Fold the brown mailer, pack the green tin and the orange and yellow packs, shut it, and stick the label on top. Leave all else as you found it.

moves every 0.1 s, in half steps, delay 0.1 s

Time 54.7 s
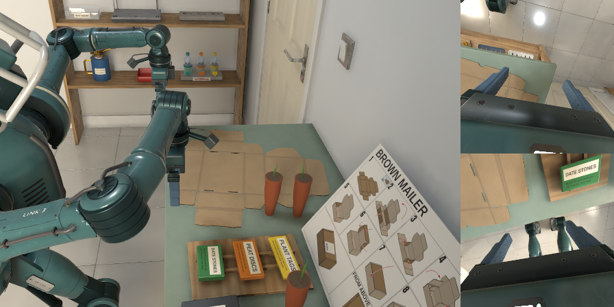C534 R479659447500600500510500400110e466611373 L455659559500600500491500600110e382617565

hold
R500496500 L500496500
R500484500e500484500 L500484500e500484500
R500468500e500466500 L500468500e500468500
R500454500e500456500 L500454500e500456500
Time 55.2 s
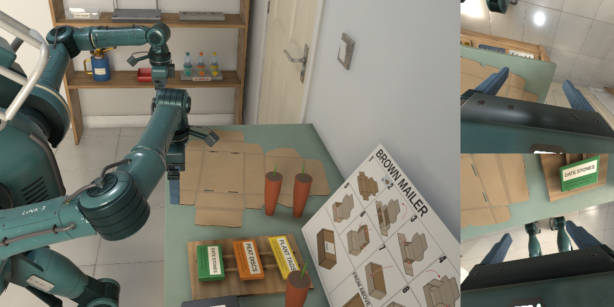C534 R479656447500600500510500400110e466609373 L455657559500600500491500600110e382616565

R500446500e498452501 L500446500e501450497
R500452500e498456501 L500452500e499452498
R500460500e500460500 L500460500e500460500
R500460500e500460500 L500460500e500460500
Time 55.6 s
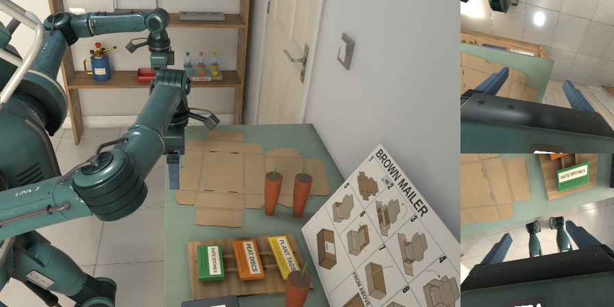C534 R479646447500600500510500400110e466600373 L455646559500600500491500600110e382606565

R500462500e500462500 L500462500e500462500
R500462500e500462500 L500462500e500462500
R500464500e500464500 L500464500e500464500
R500464500e500464500 L500464500e500464500
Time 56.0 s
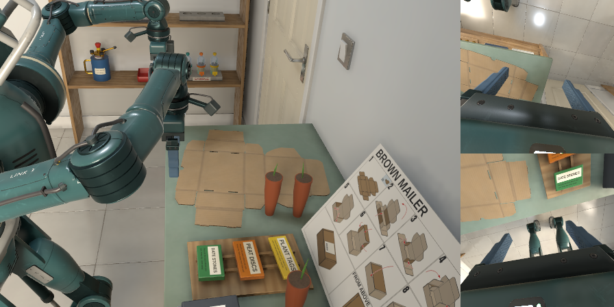C534 R479637447500600500510500400110e466591373 L455638559500600500491500600110e382597565

R500472500e502468499 L500472500e499470503
Re503478498 L500486500e499482503
hold
hold
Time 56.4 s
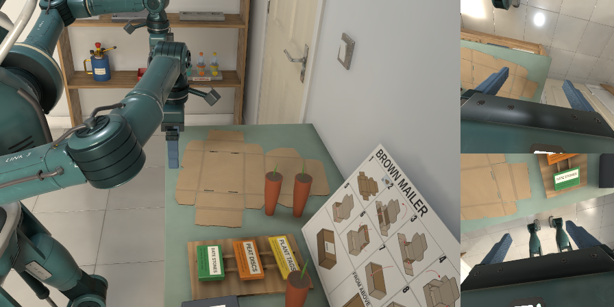C534 R479633447500600500510500400110e466585373 L455633559500600500491500600110e382591565

R500498500
hold
hold
B500502500
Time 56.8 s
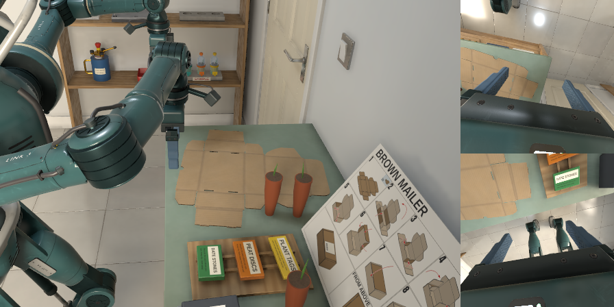C534 R479633447500600500510500400110e466585373 L455633559500600500491500600110e382591566

B500506501
B500511501
B499515502
B499519502
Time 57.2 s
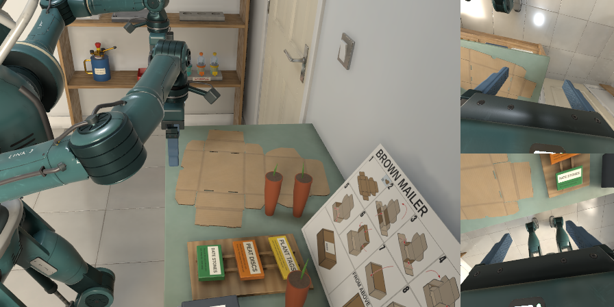C534 R479633451500600501510501400110e466584375 L454633562500600500491500600110e381591568

B499523502
B499527503
B499530503
B499532504
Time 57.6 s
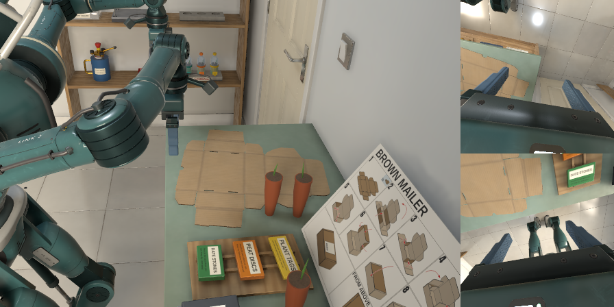C534 R477633462500600501511501401110e465584385 L452633573500600500490500599110e379591577

B499534504
B498536504
B498538504
B499538504
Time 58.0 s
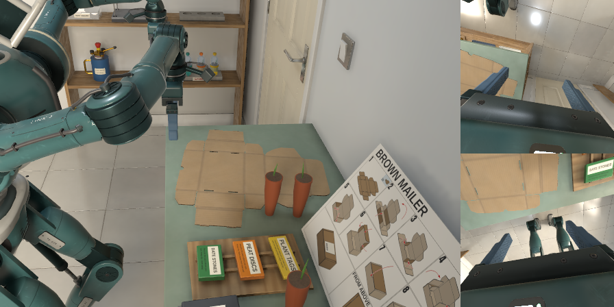C534 R475633478500600500512500401110e464584401 L448633589500600500489500599110e375591592

B499538504
B499538504
B498537504
B498535504
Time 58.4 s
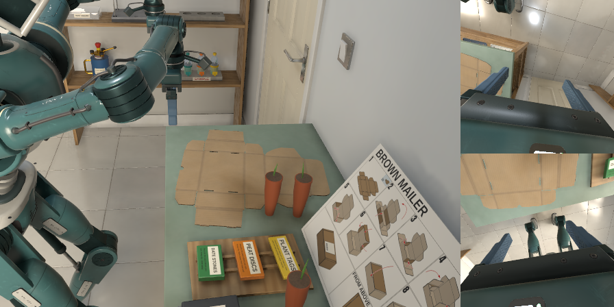C534 R472633495500600500513500401110e462584418 L444633606500600500487500599110e371591608

B499532504
B499530503
B499527503
B499524503
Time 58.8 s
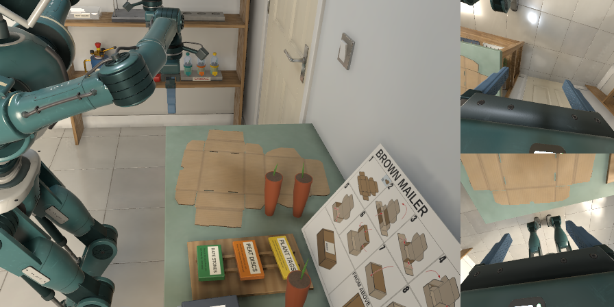C534 R470633510500600500514500401110e460584433 L441633620500600500486500599110e368591622

B499520502
B499516501
B500511501
B500506501
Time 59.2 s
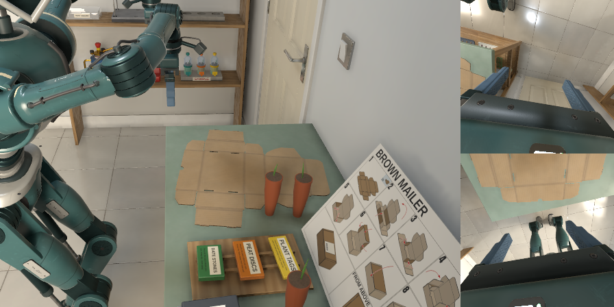C534 R468633518500600500515500401110e459584443 L439633629500600499486500599110e365591631

hold
hold
hold
hold
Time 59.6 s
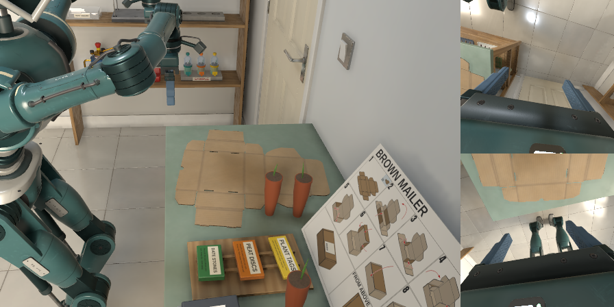C534 R468633519500600500515500401110e459584444 L438633629500600500486500599110e365591632

hold
L501502502
L501508504499498498500
L502518511499494496500
